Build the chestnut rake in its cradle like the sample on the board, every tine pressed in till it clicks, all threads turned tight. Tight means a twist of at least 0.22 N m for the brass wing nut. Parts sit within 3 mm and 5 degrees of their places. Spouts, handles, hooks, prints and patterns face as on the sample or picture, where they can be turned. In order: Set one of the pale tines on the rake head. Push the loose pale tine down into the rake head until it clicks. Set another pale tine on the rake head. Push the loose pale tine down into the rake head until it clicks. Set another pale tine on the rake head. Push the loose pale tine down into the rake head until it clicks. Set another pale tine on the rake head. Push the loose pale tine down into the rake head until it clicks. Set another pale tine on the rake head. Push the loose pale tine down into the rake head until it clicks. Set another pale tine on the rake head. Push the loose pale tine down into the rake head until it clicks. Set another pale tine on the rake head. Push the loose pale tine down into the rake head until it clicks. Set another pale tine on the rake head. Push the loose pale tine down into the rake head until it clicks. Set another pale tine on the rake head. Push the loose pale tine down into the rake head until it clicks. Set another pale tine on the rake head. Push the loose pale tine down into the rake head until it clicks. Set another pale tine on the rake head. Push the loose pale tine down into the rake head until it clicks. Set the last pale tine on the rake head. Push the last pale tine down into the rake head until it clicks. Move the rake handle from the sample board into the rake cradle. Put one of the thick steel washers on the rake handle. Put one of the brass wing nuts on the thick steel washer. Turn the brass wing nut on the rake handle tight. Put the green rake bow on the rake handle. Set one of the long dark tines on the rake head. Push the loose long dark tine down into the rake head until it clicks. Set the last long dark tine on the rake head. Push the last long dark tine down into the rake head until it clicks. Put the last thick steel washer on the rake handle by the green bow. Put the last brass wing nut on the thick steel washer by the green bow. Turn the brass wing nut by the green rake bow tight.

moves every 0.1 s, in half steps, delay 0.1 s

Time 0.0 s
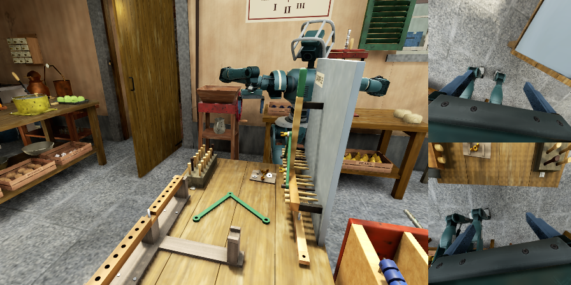C522 R554582556500600500400500498110e523536624 L639587528500600499400500498110e712545542

hold
R500500500500504500500 L501500514
R500500500500508500500 L501500538
R500500500500518500500 L513498562
R500500500500530500500 L531496578
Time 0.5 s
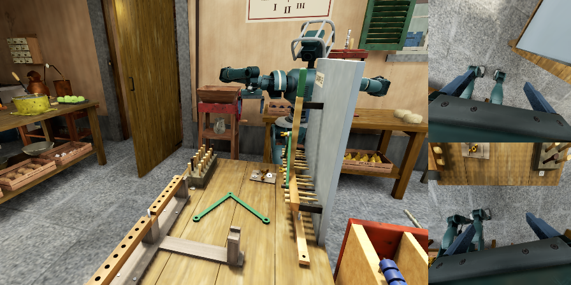C522 R554582556500600500400500505110e523536624 L640587536500600499400500498110e714546542

R500500500500542500500 L557492572e558492504
R500500500500554500500 L582490555e583470512
R500500500500562500500 L596488535e596472519
R500498500500570500500 L603488524
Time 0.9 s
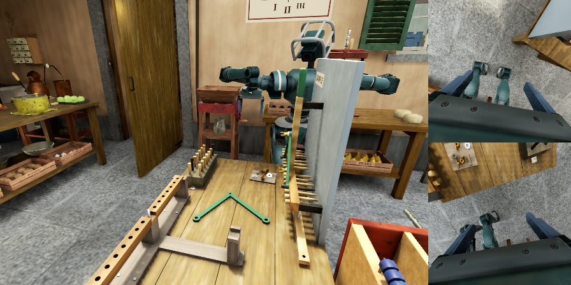C522 R554582556500600500412500547110e523536625 L658584548499600499400499498110e730542545

R500500500500576500500 L604488515
R500500500500582500500 L604488513
R500500500500584500500 L605488514
R500500500500584500500 L605488514
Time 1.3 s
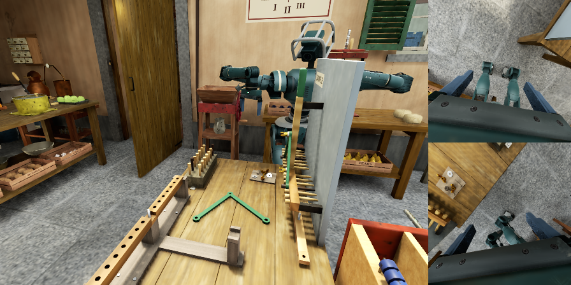C522 R554582556500600500454500589110e523533625 L680582552499600499400499498110e752543553

R501500502500582500500 L604488513
R501500502500578500500 L604488513
R500500500500572500500 L604488513502500499500
R500500500500566500500 L604488513
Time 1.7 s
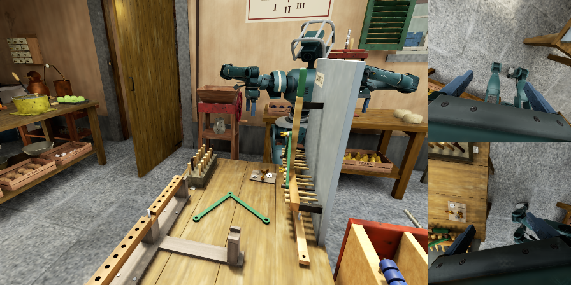C522 R554582557501600500508500600110e524531626 L702579554499600499400499498110e771545569

R500500500500556500500 L604488513
R502500499500546500500 L602488514
R500500500500534500500 L591490513
R500500500500522500500 L570492509
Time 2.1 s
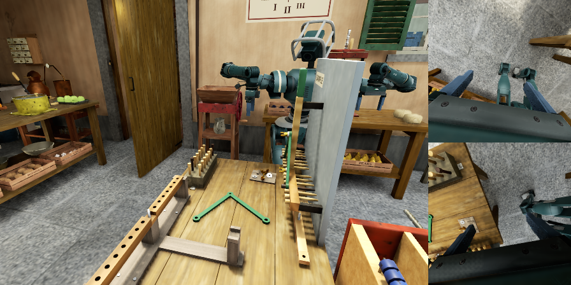C522 R554582556501600500537500593110e525529626 L721577557499600499400499498110e785547590

R500500500500510500500 L544494506
L517498502
R499500498500500500500 L503500500
hold
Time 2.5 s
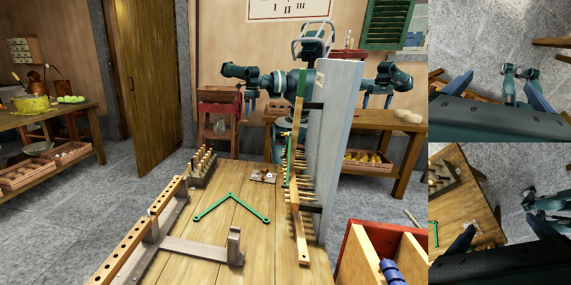C522 R554582556501600500541500591110e525529626 L727577558500600499400500498110e787548596

R500500500
hold
B500498500
B499496500
B499493500
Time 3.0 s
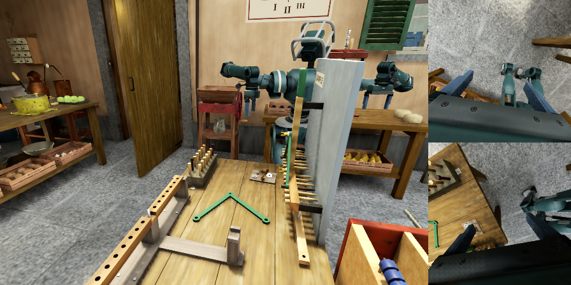C522 R553582557501600500541500591110e524529626 L726577558500600499400500498110e786548596

B499491500
B499490500
B498488500
B498486500
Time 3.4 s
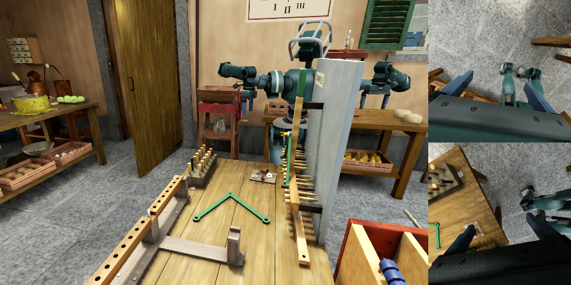C522 R549582557501600500541500591110e520529627 L722577558500600499400500498110e782548596

B498483500
B498482500
B498480500
B497478500
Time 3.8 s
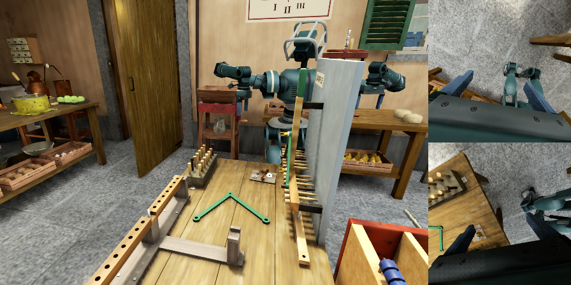C522 R541582558501600500541500591110e512529627 L714577559500600499400500498110e774548597

B497476500
B497475500
B496473500
B496472500
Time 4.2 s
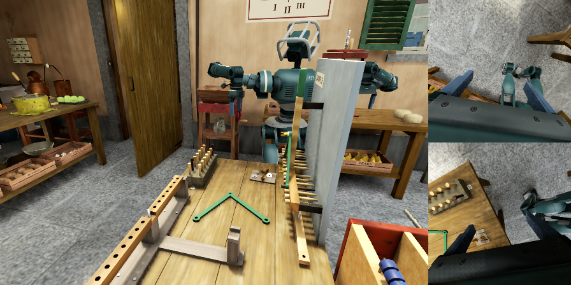C522 R529582559501600500541500591110e501529629 L702577560500600499400500498110e763548598

B496470500
B496469500
B496467500
B496466500
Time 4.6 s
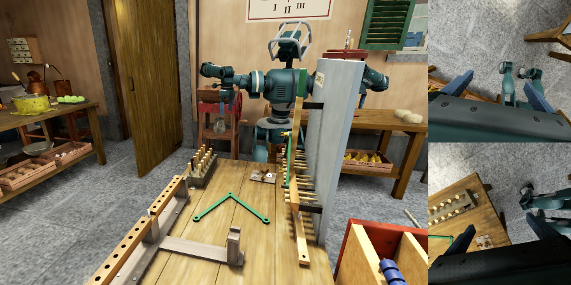C522 R515582561501600500541500591110e488529630 L688577562500600499400500498110e750548600

B496465500
B495464500
B495463500
B495462500
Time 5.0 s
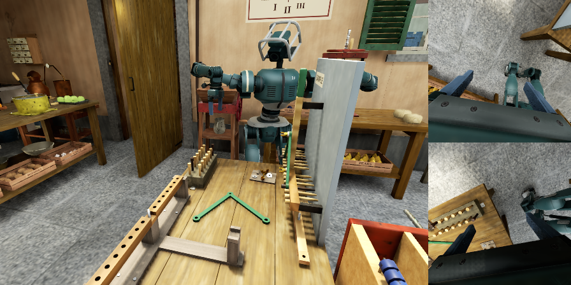C522 R502582562501600500541500591110e472529632 L674577564500600499400500498110e734548601

B495461500
B495460500
B495460500
B495460500
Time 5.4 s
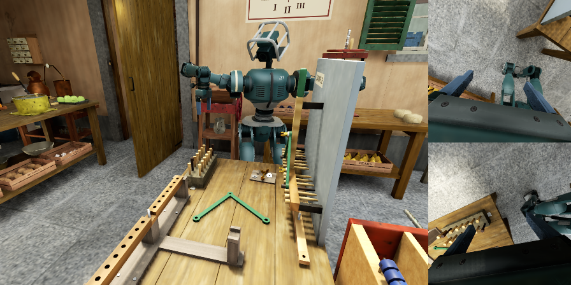C522 R482582564501600500541500591110e455529634 L655577566500600499400500498110e717548603

B495459500
B495459500
B494459500
B494459500
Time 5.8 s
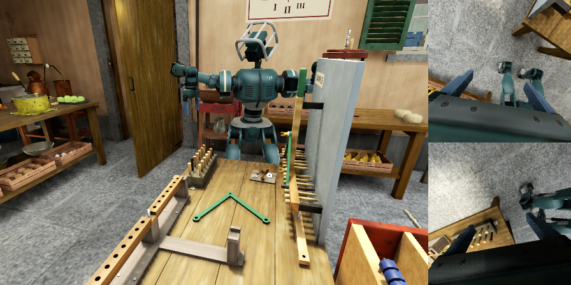C522 R465582566501600500541500591110e438529636 L638577568500600499400500498110e700548605

B495458500
B495459500
B495459500
B495459500
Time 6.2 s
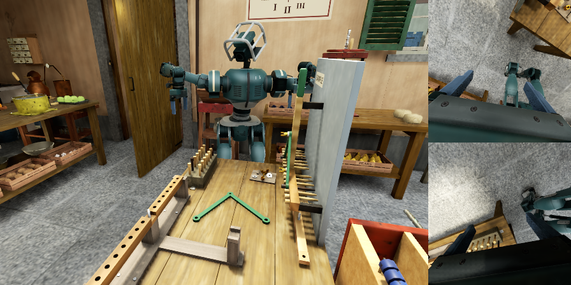C522 R449582568501600500541500591110e420529638 L622577569500600499400500498110e682548607

B495460500
B495461500
B495461501
B495462501
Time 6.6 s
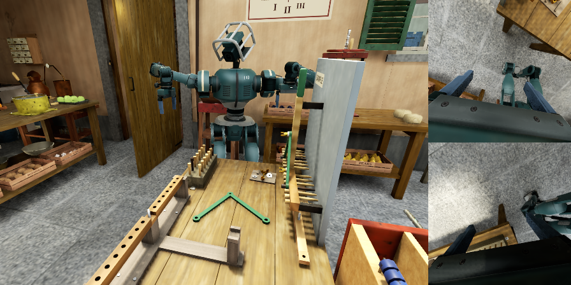C522 R432582570501600500541500591110e403529639 L605577571500600499400500498110e665548609

B495463500
B495464499
B495465500
B496466500
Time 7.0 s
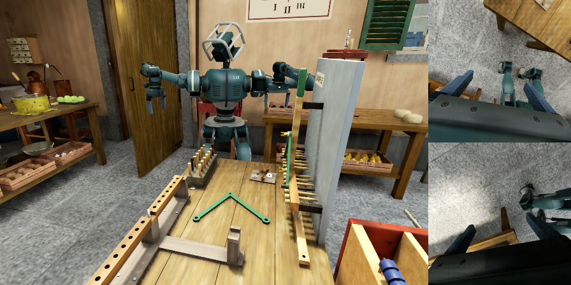C522 R415582572501600500541500591110e387529641 L588577573500600499400500498110e649548611

B496467500
B496468500
B496470500
B496472500
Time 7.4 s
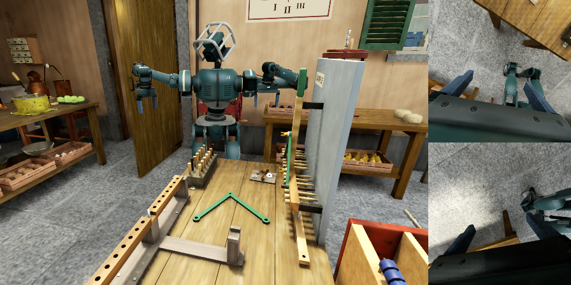C522 R403582573501600500541500591110e374529643 L575577575500600499400500498110e636548612

B497473500
B497475500
B497476500
B497478500
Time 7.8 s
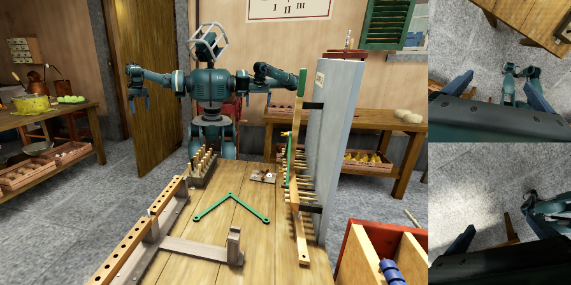C522 R392582574501600500541500591110e363529644 L564577576500600499400500498110e625548614

B497480500
B498482500
B498484500
B498486500
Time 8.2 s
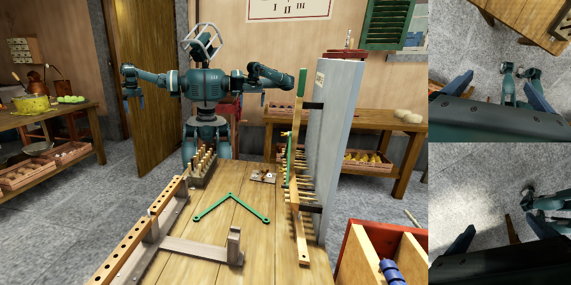C522 R384582575501600500541500591110e355529645 L557577577500600499400500498110e617548614

B498487500
B499489500
B499492500
B499494500
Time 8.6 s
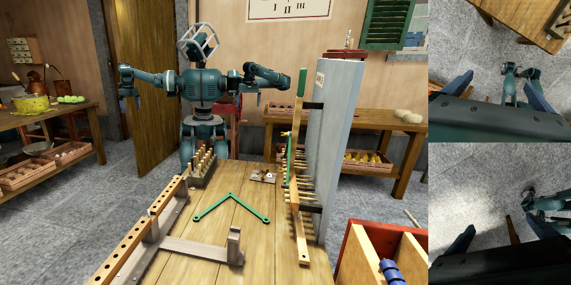C522 R379582576501600500541500591110e350529645 L551577577500600499400500498110e612548615

B500496500
hold
B500499501
B500498503
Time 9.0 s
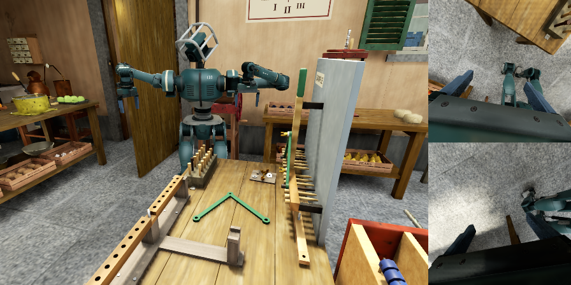C522 R378582576501600500541500591110e349529645 L551577577500600499400500498110e611548615

B500496505
B500494507
B500492510
B501490513
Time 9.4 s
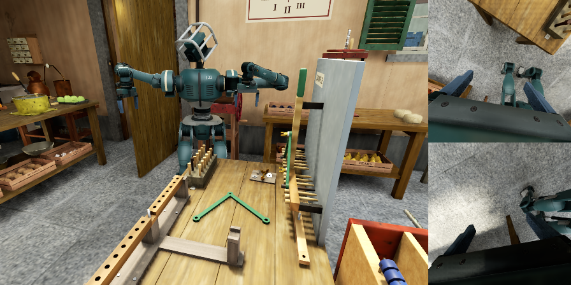C522 R377582573501600500539500592110e347529643 L550577579500600499400500495110e609548618

B501489515
B501487517
B501485520
B502483522
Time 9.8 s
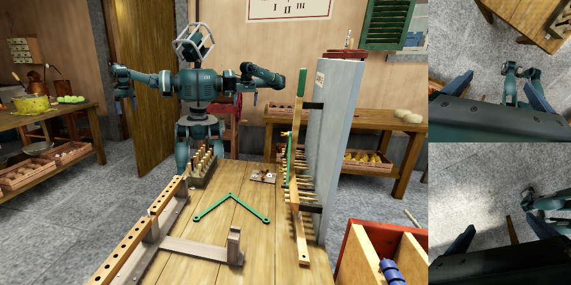C522 R376582567501600500533500594110e342529635 L548577582500600499401500490110e605548624

B502481525
B502480527
B502479529
B502477531
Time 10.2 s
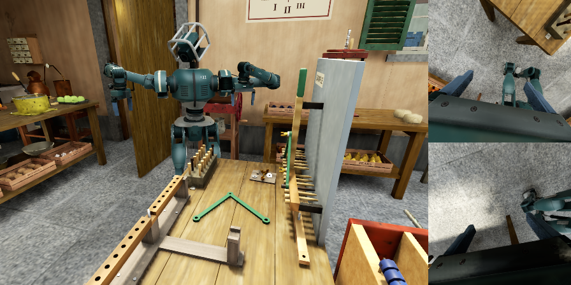C522 R375582559501600500527500596110e335529623 L545577586500600499401500483110e599548633

B502475533
B503473535
B503472537
B503471539
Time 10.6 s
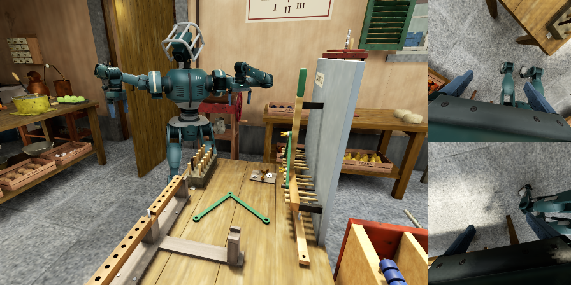C522 R373582547501600500517500599110e327529607 L540577592500600499404500473110e589548644

B503470540
B504468542
B504467544
B504465546
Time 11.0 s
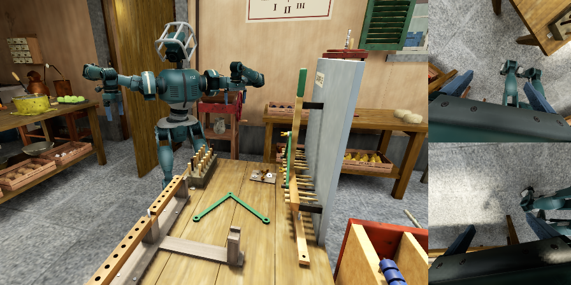C522 R374582532501600500504500600110e321529586 L534577598500600499408500461110e575548655

B504465547
B504464548
B504463549
B504462550
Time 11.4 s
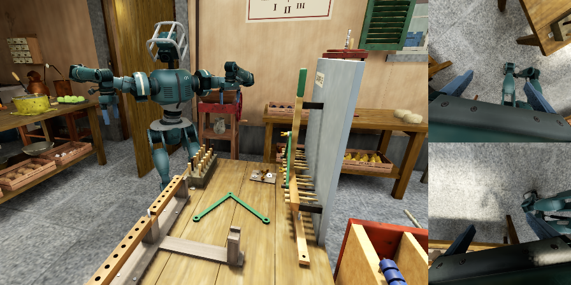C522 R377582516501600500490500599110e316529561 L525577604500600499414500448110e558548666

B504462551
B505461552
B505460553
B505460554
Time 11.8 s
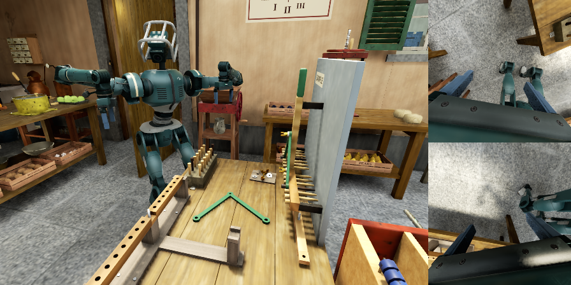C522 R383582497501600500473500596110e315529534 L514577609500600499425500434110e538548676

B505460554
B505459555
B505458555
B505458555
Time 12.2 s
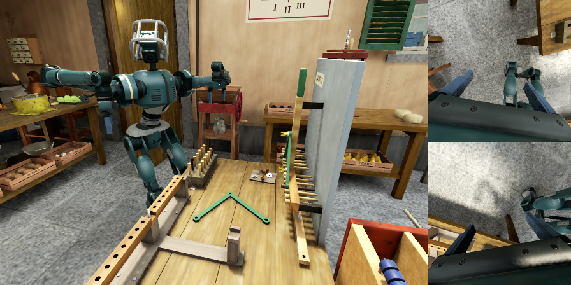C522 R391582482500600500459500591110e319529506 L505577612500600499435500424110e516548682

B505459555
B505459555
B505459554
B505459554
